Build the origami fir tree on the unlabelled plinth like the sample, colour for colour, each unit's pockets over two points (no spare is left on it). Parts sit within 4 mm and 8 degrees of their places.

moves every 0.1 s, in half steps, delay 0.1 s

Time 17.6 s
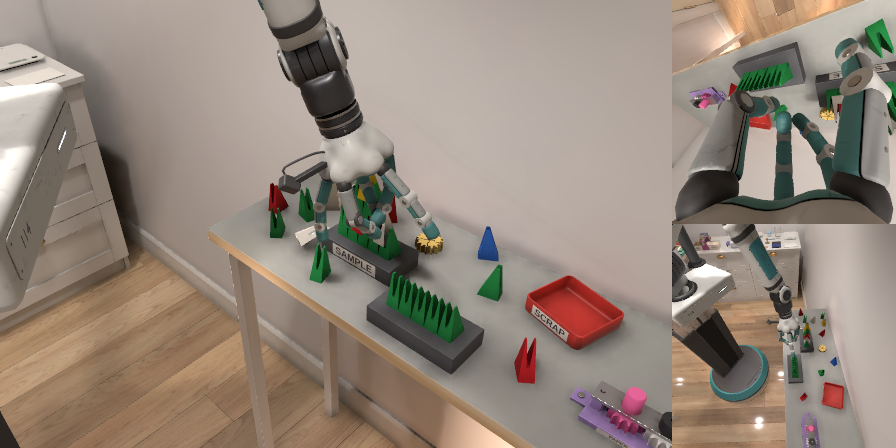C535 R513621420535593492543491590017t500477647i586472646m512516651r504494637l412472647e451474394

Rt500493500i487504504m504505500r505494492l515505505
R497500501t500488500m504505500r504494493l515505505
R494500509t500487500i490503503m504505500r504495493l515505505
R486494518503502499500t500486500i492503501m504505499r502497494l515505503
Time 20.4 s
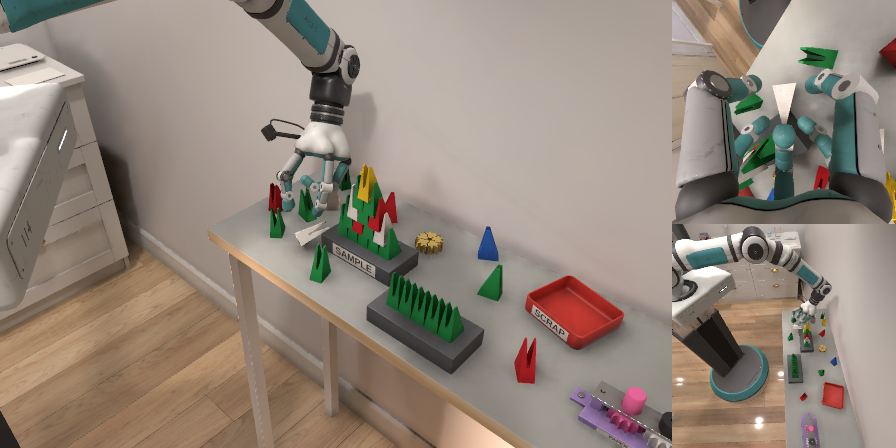C535 R487647468483586453578541547051t500447647i549484647m516522646r512483594l475492647e452530430

Rr500500499
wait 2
R499504493
R499512491498500499500
R501516487
R501518486498500499500
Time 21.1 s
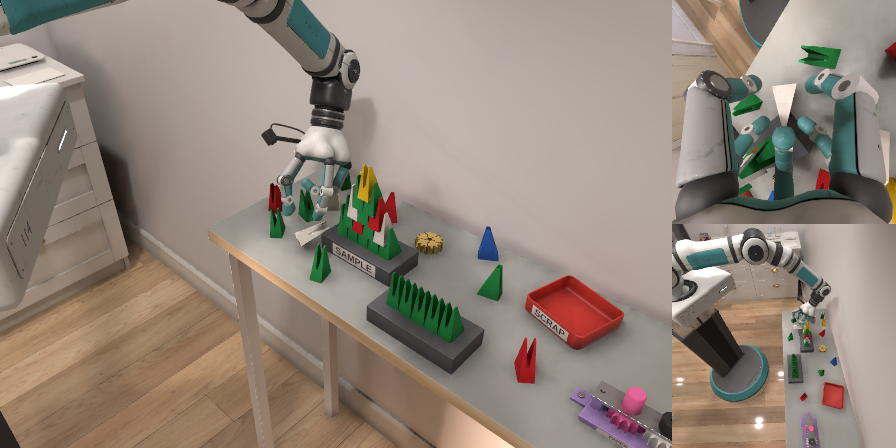C535 R487649467483586452578541547051t500447647i549484647m516522646r512483593l475492647e452532430

R501518486
R501518487498502499500
R502512490
R501508492
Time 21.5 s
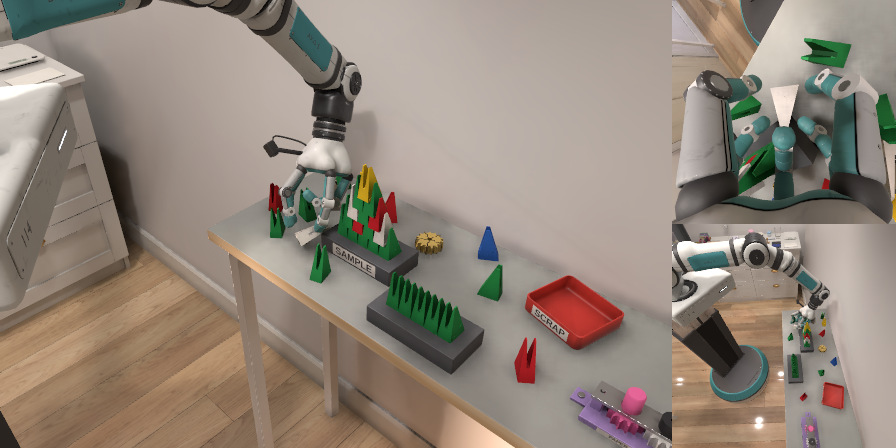C535 R487653465483585451579542545051t500447647i549484647m516522646r512483593l475492647e453535430

R500504494
R498502495
hold
hold
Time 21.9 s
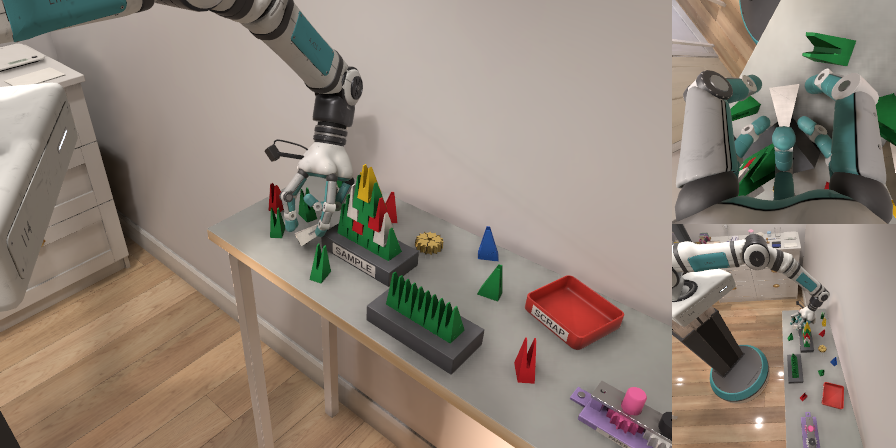C535 R488655464483585451579542546051t500447647i549484647m516522646r512483593l475492647e453536430

hold
Rm499498500l502501500
hold
Rl502501500
Rm498498500l502501500
Rl502501500
Rm498498500l502501500
Rm499498500l502501500
Rm499498500l502501500
Rm499498500l502501500
Rm498498500l502500500
Rl502500500
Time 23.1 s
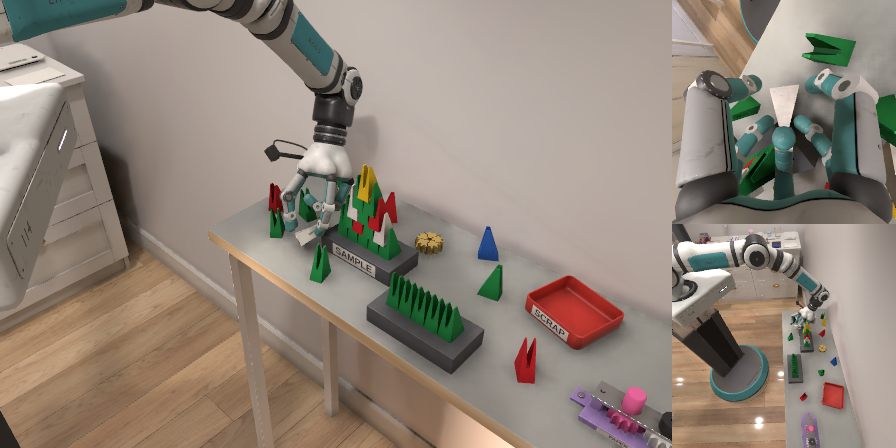C535 R488655464483585451579542546047t500447647i549484647m512516647r512483593l480494647e453536430

Rm498498500l502500500
Rm499498500l502501500
Rm499498500l502501500
Rm499498500l502501500
Rm499498500l502501500
Rm499498500l502501500
Rm498498500l502501500
Rl502501500
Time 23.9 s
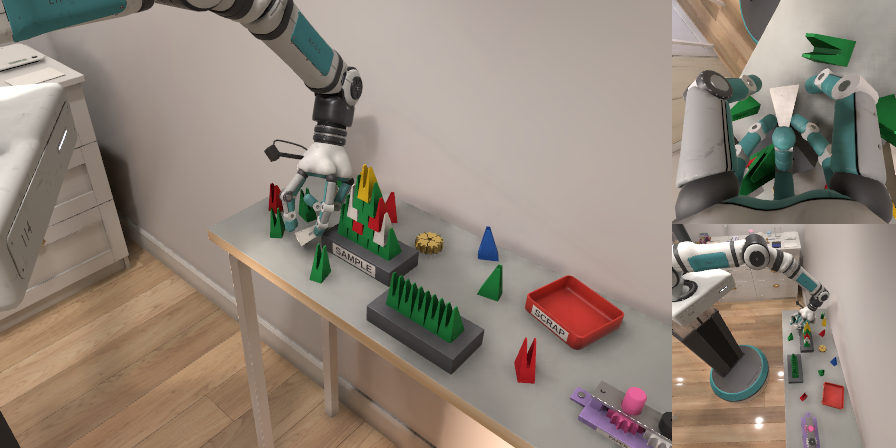C535 R488655464483585451579542546044t500447647i549484647m510513647r512483593l484495647e453536430

Rm498498500l502500500
Rl502500500
R499488497l503500500
R499474497m499498500
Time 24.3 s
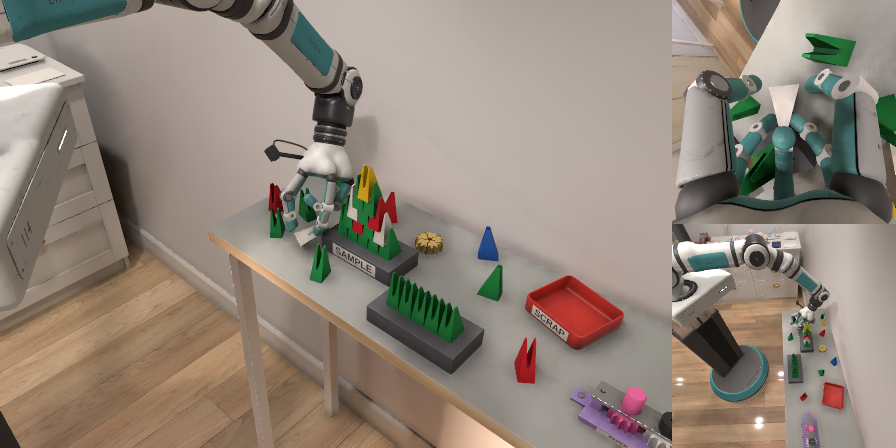C535 R488654464483585451579542546043t500447647i549484647m509512647r512483593l485495648e453536430

R497452497l502501500
R497432492501500498500l502502500
R495414481503502493500m498498499l502503499
R491408468507506488500l503503499
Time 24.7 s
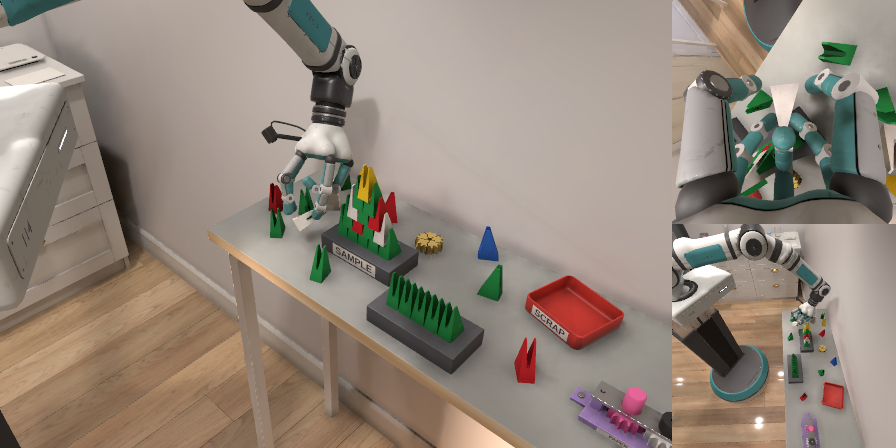C535 R488643463484586451579540546043t500447647i549484647m509511648r512483593l486495649e453526429

R494416455513510479500l503502499
R500432446516512470500
R507442438520514465500
R523452425525518458500
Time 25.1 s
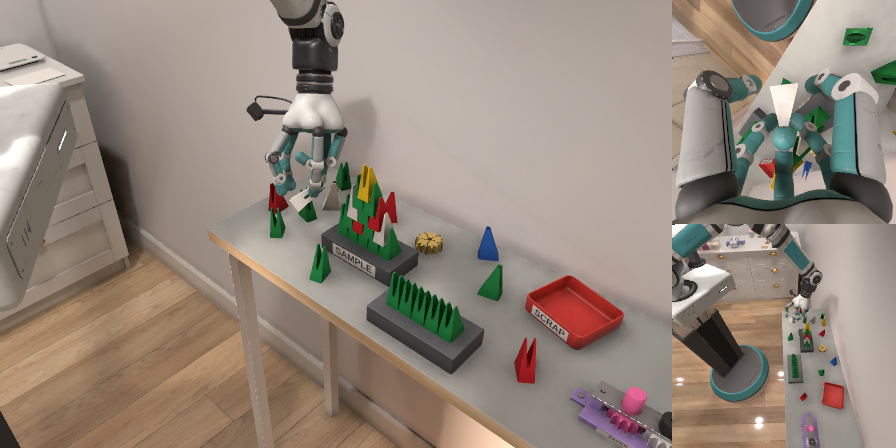C535 R488626453498593462588519543043t500447647i549484647m509511648r512483593l486496649e448498421

R539462414527520453500
R551474415523520453500
R560484420516520455500
R568492426508520458500
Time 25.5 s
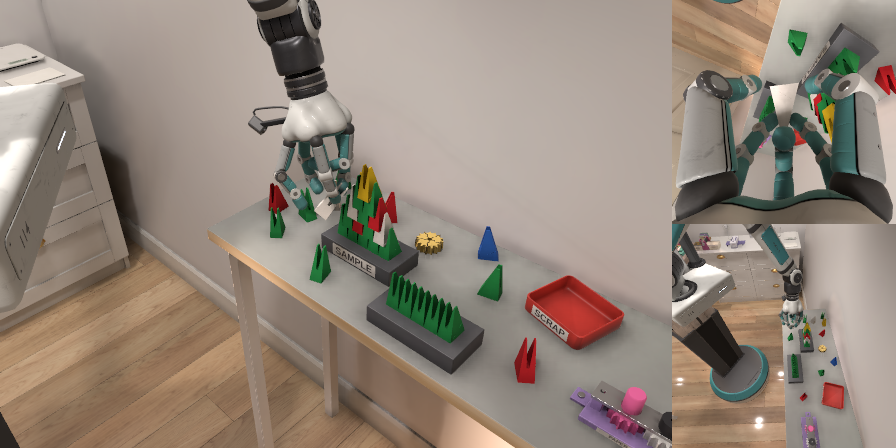C535 R499619436526594478594480528043t500447647i549484647m509511648r512483593l486496649e444478406

R575496431503522460500
R579498430497524460500
R580500429490524460500
R580502429487526458500
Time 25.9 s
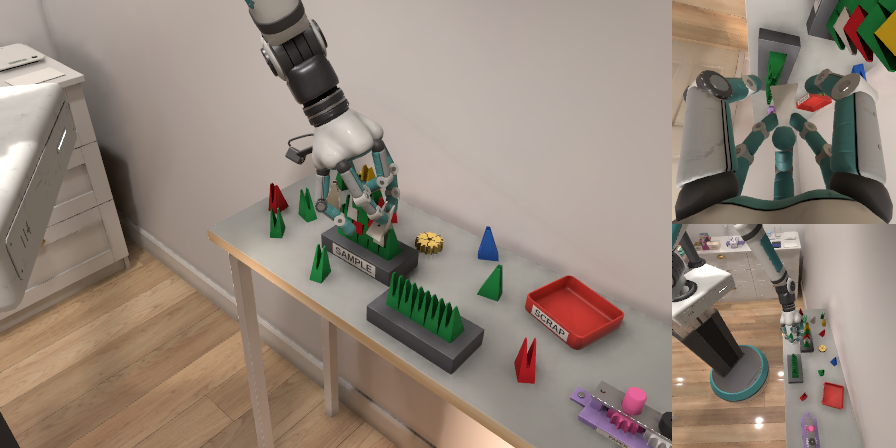C535 R516618421549583473587453513043t500447647i549484647m509511648r512483593l486496649e448477402

R576506429482528458500
R561516434482524465500
R542524444485518473500
R524530460490512483500
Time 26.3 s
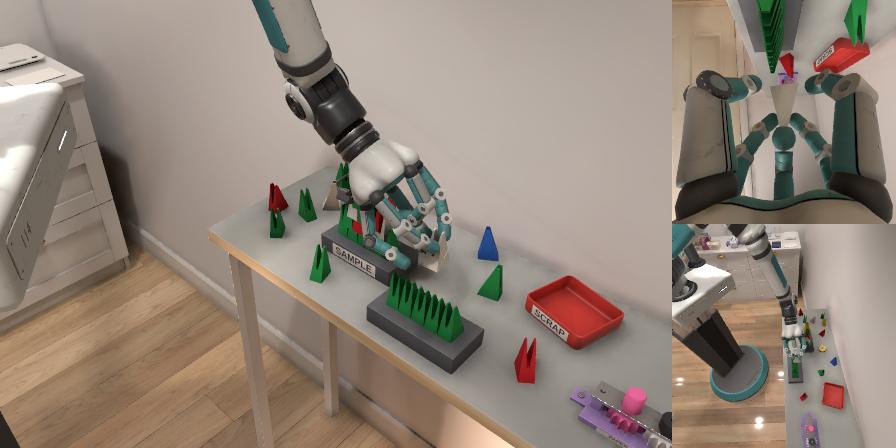C535 R531620406562564454573432504043t500447647i549484647m509511648r512483593l486496649e457487404

R510534476493506491500
R503528488
R500518494
R500510496
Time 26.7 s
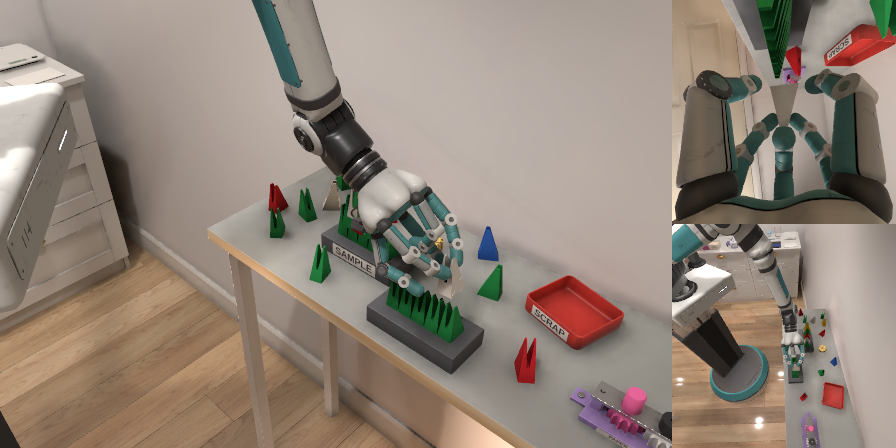C535 R534627402564558449569428504043t500447647i549484647m509511648r512483593l486496649e462497407

R499506497
R499504497
hold
R497498497
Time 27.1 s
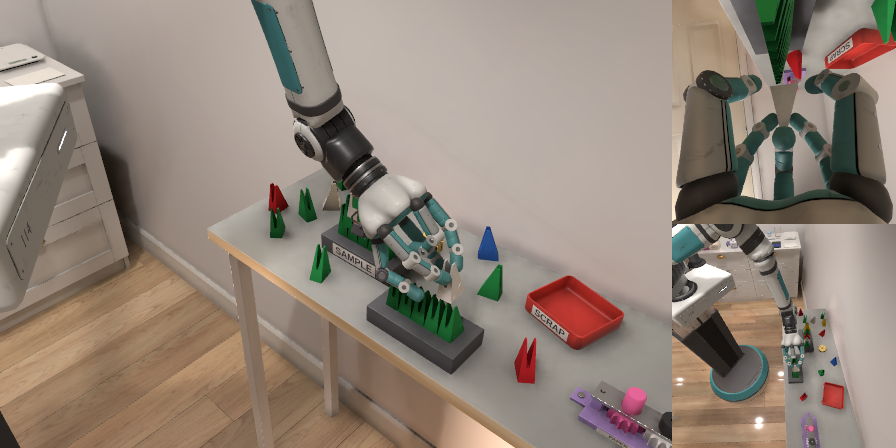C535 R534628401564558449569428504043t500447647i549484647m509511648r512483593l486496649e463498407

hold
hold
R498500499501502503500
R498502499502506505500
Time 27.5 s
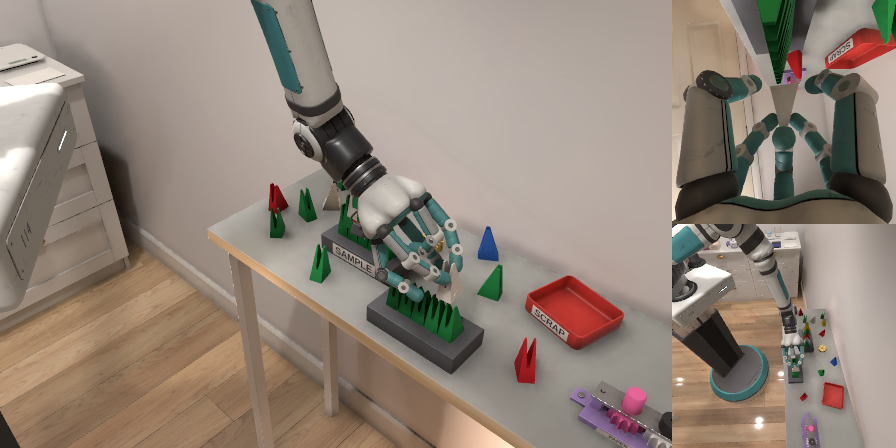C535 R534628401564558449569428504043t500447647i549484647m509511648r512483593l486496649e463498407

R498504499503506503500
R500508500503506503500
R499516497
R499524497
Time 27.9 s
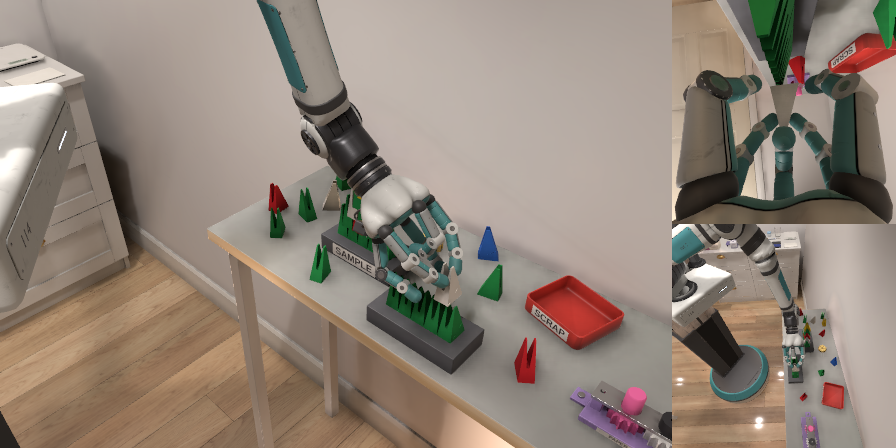C535 R534630402559561448571430499043t500447647i549484647m509511648r512483593l486496649e464499407

R499526497
R497528497
R499526497
R498520499
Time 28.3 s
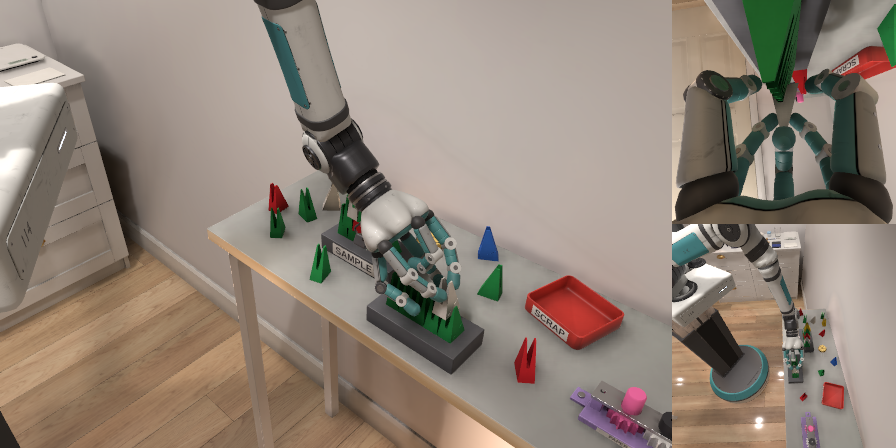C535 R534637401559561447572430499043t500447647i549484647m509511648r512483593l486496649e466504409

R498514499
R497510497
hold
R499500497
